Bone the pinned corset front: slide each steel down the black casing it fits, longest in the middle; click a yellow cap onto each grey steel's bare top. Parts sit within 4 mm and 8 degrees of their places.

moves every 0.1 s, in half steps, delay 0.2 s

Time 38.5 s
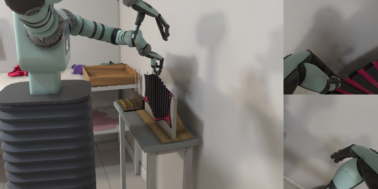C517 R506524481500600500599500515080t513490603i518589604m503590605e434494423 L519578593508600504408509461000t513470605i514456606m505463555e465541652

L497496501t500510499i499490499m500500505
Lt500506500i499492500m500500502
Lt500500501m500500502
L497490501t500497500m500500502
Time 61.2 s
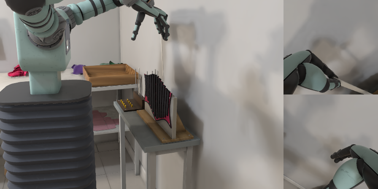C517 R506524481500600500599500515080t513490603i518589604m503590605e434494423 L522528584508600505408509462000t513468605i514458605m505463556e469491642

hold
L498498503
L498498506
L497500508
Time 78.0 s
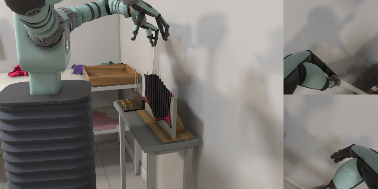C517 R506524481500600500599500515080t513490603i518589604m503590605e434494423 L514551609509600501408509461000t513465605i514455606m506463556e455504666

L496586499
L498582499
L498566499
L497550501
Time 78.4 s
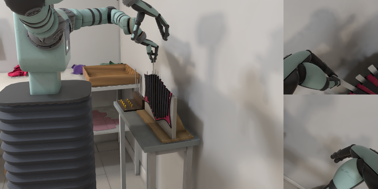C517 R506524481500600500599500515080t513490603i518589604m503590605e434494423 L514568608509600501408508461000t513466605i514455606m506463556e457513666

L499534502
L499522502
hold
hold
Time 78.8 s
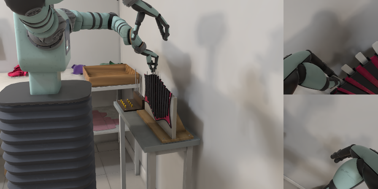C517 R506524481500600500599500515080t513490603i518589604m503590605e434494423 L514579608509600501408509462000t513466605i514456606m506463556e458522665

hold
Lt501496499i500503499
Lt500499500i500499500
Lt500501500
Lt500502500i500498500
L497500501t500502500i500498500
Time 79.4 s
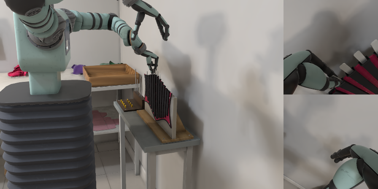C517 R506524481500600500599500515080t513490603i518589604m503590605e434494423 L514579608509600501408509462000t513467606i514455606m506463556e458522665

Lt501503500i500497500
Lt500507499i499492500m500501503
Lt500507499i499492500m500501504
Lm500500505
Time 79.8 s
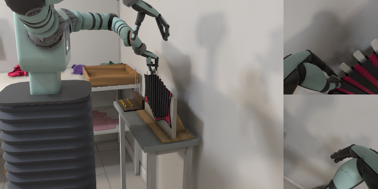C517 R506524481500600500599500515080t513490603i518589604m503590605e434494423 L514580608509600501408509461001t513471605i514451606m506463556e458522665

Li499497500m500500504
Lm500500502
Lm500500502
L499490502
L499478502
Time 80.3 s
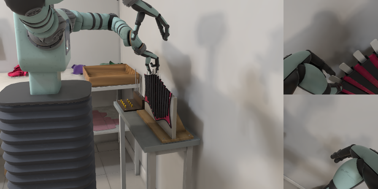C517 R506524481500600500599500515080t513490603i518589604m503590605e434494423 L514580608509600501408509461009t513476604i513445606m506463561e458522665

L497464505
L496450509
L497454522
L498470542
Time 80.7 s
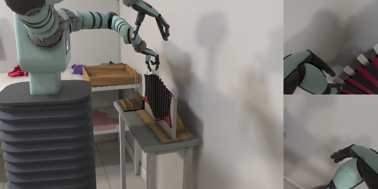C517 R506524481500600500599500515080t513490603i518589604m503590605e434494423 L514575608509600501408509462009t513476604i513445606m506463562e457520666

L499484565
L500494588502500501500
L500500602
L499500607
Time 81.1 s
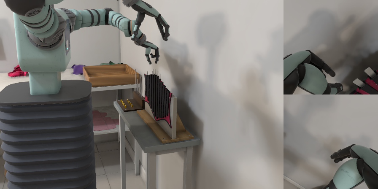C517 R506524481500600500599500515080t513490603i518589604m503590605e434494423 L514569619509600501408509462009t513476604i513445606m506463563e447515674

L499502607
L500506605503500499500
L502510603
L500516602
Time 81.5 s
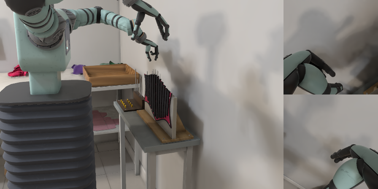C517 R506524481500600500599500515080t513490603i518589604m503590605e434494423 L515570643508600502408508462009t513476604i513445606m506463563e432513681

L499522599
L501530598e477496506
L500542585
L498552567
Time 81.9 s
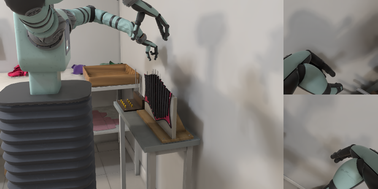C517 R506524481500600500599500515080t513490603i518589604m503590605e434494423 L515574663508600503408508462009t513476604i513445606m506463563e425512684

L498552542503498499500
L499538519
L498522503
hold
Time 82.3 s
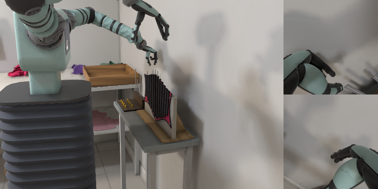C517 R506524482500600500599500515080t513490603i518589604m503590605e434494423 L515585678508600503408509461009t513476604i513445606m506463563e423515684

hold
L498496499
hold
L498502499
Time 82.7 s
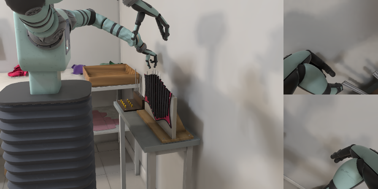C517 R506524481500600500599500515080t513490603i518589604m503590605e434494423 L515588678508600504408509461009t513476604i513445606m506463563e424517684

L498512499
L498522499
L498530499
L498532499
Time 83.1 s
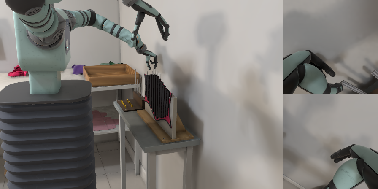C517 R506524481500600500599500515080t513490603i518589604m503590605e434494423 L515590678508600504408509461009t513476604i513445606m506463563e424517684

L498526499
L498516499498502499500
hold
L497498501500500500500
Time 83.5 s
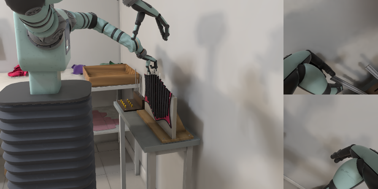C517 R506524481500600500599500515080t513490603i518589604m503590605e434494423 L516597678508600503408509462009t513476604i513445606m506463563e426522684

hold
Lt500495500i501506500
hold
Lt500495500i501507500
Lt499495500i500507500
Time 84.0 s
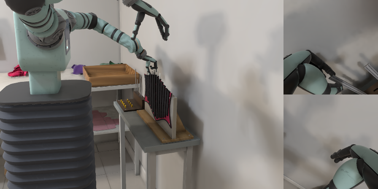C517 R506524481500600500599500515080t513490603i518589604m503590605e434494423 L515597678508600503408509462008t513475605i513446606m506463563e426522684

Lt499496500i500506499
Lt500495500i501506499
Lt500495500
Lt500498499
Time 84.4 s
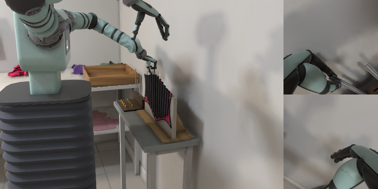C517 R506524481500600500599500515080t513490603i518589604m503590605e434494423 L515597678508600503408509462000t512469605i514455606m506463563e426522684

L498492499t501495498i501506498m500500498
L498482499m500500497
L498460499t501493498i501508497
L498436499i501507498m500500497
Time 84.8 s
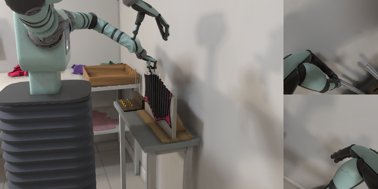C517 R506524481500600500599500515080t513490603i518589604m503590605e434494423 L515597678508600503408509462000t513468605i514457606m506463562e425521684

L498414499m500500497
L498400496
L497392493
L498390489m500500498
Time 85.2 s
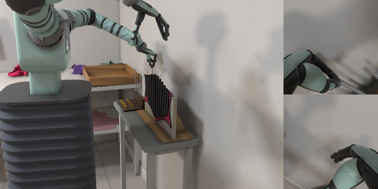C517 R506524482500600500599500515080t513490603i518589604m503590605e434494423 L516582678509600503408509462000t513467605i515457606m506463558e422513684

L501392481
L502396472
L503398461
L502404451e514468490
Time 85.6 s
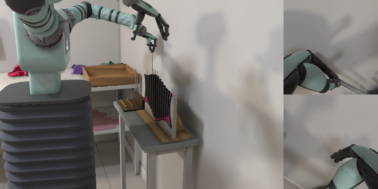C517 R506524481500600500599500515080t513490603i518589604m503590605e434494423 L516558675509600503408509462000t513467605i515457606m506463556e419504684

L502412438502500501500e522472489
L504418427
L505430419
L506440410502500501500
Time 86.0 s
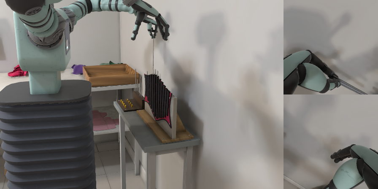C517 R506524481500600500599500515080t513490603i518589604m503590605e434494423 L516541665508600504408509462000t513467605i515457606m506463556e422500682

L505452404
L506464400
L507472395
L507480395502500501500
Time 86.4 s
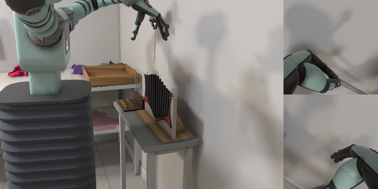C517 R506524481500600500599500515080t513490603i518589604m503590605e434494423 L518528646508600505408509462000t513467605i515457606m506463556e432496678

L505488394
L505492394
L507494395
L505498394
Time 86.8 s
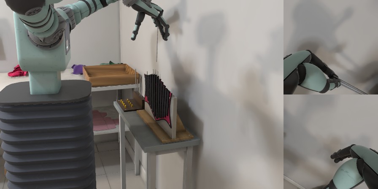C517 R506524481500600500599500515080t513490603i518589604m503590605e434494423 L520523620507600506408509462000t513467605i515457606m506463556e451490665

L505498394501500498500
L507498395503500499500
L506504400
L505516409500502500500
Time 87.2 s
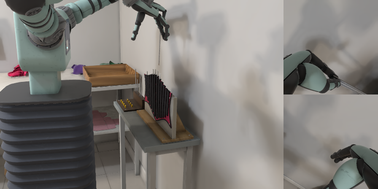C517 R506524481500600500599500514080t513490603i518589604m503590605e434494423 L522523596507599507408509462000t513467605i515457606m506463556e463484648

L501528428
L499540456
L498542479
L497534493t502493498
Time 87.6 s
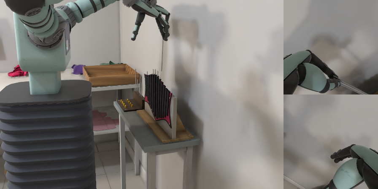C517 R506524481500600500599500514080t513490603i518589604m503590605e434494423 L524528577507599508408509462000t513467605i515457606m506463556e470484634

L497520501
L496506502
hold
hold
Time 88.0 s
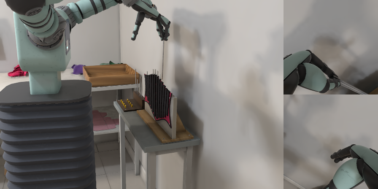C517 R506524481500600500599500515080t513490603i518589604m503590605e434494423 L524535576507599507408509462000t513467605i515457606m506463556e472487633

hold
L498498506
L496500509
L497504508
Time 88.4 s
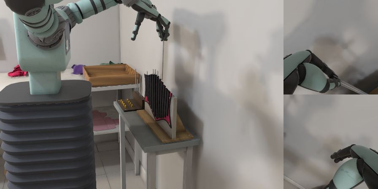C517 R506524481500600500599500515080t513490603i518589604m503590605e434494423 L524535575507599507408509462000t513467605i515457606m506463556e472487634

L497510505
L496514502
L496518502
L498516503
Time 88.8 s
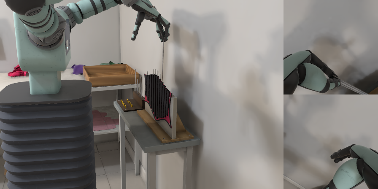C517 R506524481500600500599500515080t513490603i518589604m503590605e434494423 L524537577507599507408509462000t513467605i515457606m506463556e472488634

L498510503
L496504502
hold
L497498501
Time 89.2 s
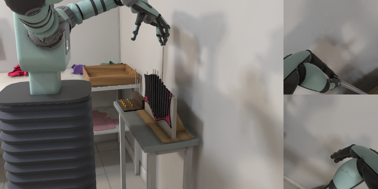C517 R506524481500600500599500515080t513490603i518589604m503590605e434494423 L524541577507599508408509462000t513467605i515457606m506463556e472490635

hold
L498496503
L498486503
L497474501
L497470501
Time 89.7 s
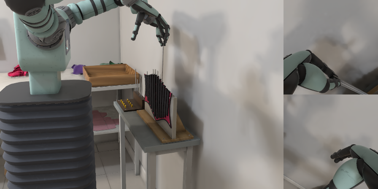C517 R506524481500600500599500515080t513490603i518589604m503590605e434494423 L524541577507599507408509462000t513467605i515457606m506463556e472490635

L497472501
L497482501
hold
hold
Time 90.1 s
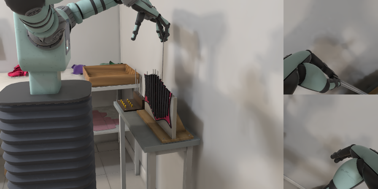C517 R506524481500600500599500515080t513490603i518589604m503590605e434494423 L524536576507599507408509462000t513467605i515457606m506463556e471487634

hold
hold
L495498504
L495500504
L498502503
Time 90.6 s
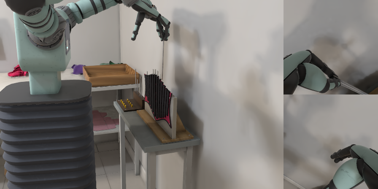C517 R506524481500600500599500515080t513490603i518589604m503590605e434494423 L524535576507599507408509462000t513467605i515457606m506463556e471487634

L498504503
L498510503
L498514503
L496514502
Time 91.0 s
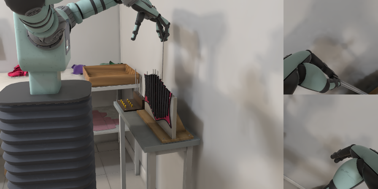C517 R506524481500600500599500515080t513490603i518589604m503590605e434494423 L524536577507599507408509462000t513467605i515457606m506463556e471487634

L496512502e507518500
L496510502e506514499
L498506503e503506499
L498502503e501502498
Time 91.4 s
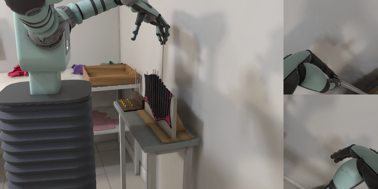C517 R506524481500600500599500515080t513490603i518589604m503590605e434494423 L524540577507599507408509462000t513467605i515457606m506463556e473490635

Le501502498
hold
hold
L497508501
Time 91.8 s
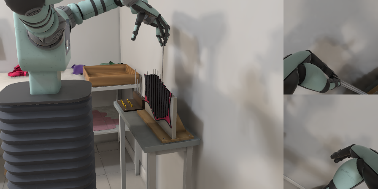C517 R506524481500600500599500515080t513490603i518589604m503590605e434494423 L524541577507599507408509462000t513467605i515457606m506463556e473490635

L498524499
L498542499
L497556501
L497574505
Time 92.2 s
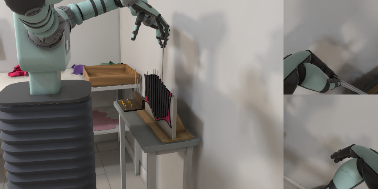C517 R506524481500600500599500515080t513490603i518589604m503590605e434494423 L524544577507599507408509462000t513467605i515457606m506463556e473492634

L495588507
L495594507
L495590507
L497576505
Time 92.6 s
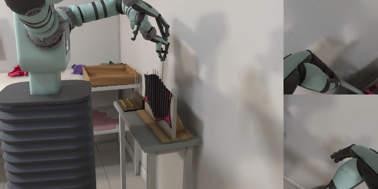C517 R506524481500600500599500515080t513490603i518589604m503590605e434494423 L524563577507599508408509462000t513467605i515457606m506463556e477505634

L497560505
L499540504
L499522504
L501510503
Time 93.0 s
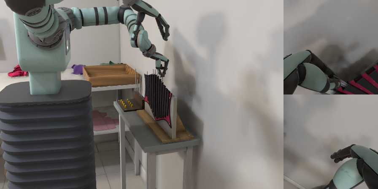C517 R506524481500600500599500515080t513490603i518589604m503590605e434494423 L524580578507599508408509462000t513467605i515457606m506463556e478514633

hold
hold
hold
Lt501496499i500502499
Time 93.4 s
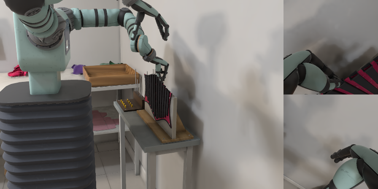C517 R506524481500600500599500515080t513490603i518589604m503590605e434494423 L524582578507599507408509462000t513468605i515458605m506463556e478515633

L499498502t500499500i500499500
Lt500501500
Lt500501500i500498501
Lt500502499i500498500
Lt501502499i500497500
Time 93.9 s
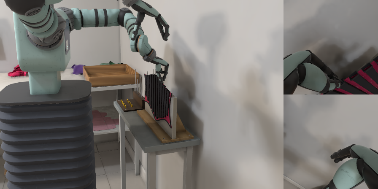C517 R506524481500600500599500515080t513490603i518589604m503590605e434494423 L524582578507599507408509462000t513470605i515457605m506463556e478515633

Lt501508499i499491499m500500503
Lt500508500i498490500m500500504
Lt499504500m500500505
Lm500500502
